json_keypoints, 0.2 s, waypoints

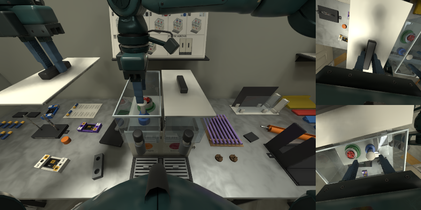R 384 51 346, 1 0 -100, -100 0 -1, 60. L 395 276 421, 0 -1 -100, 0 -100 1, 21. Base. Head 0 41. Camera 113 0 532, 75 0 -66, 0 -100 0
{"right": {"points": [383.0, 51.1, 465.9, 424.0, 50.8, 346.1, 343.8, 50.6, 345.6]}, "left": {"points": [394.4, 277.2, 540.7, 394.9, 255.5, 420.9, 394.8, 296.9, 420.6]}, "base": [0.0, 0.0, 0.000], "head": [-0.002, 0.721]}

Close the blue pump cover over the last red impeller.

{"right": {"points": [375.6, 51.0, 465.4, 415.8, 50.6, 345.5, 335.6, 50.5, 345.4]}, "left": {"points": [394.3, 277.1, 541.6, 394.8, 266.1, 421.6, 394.8, 286.1, 421.5]}, "base": [0.0, -0.1, 0.000], "head": [0.000, 0.720]}
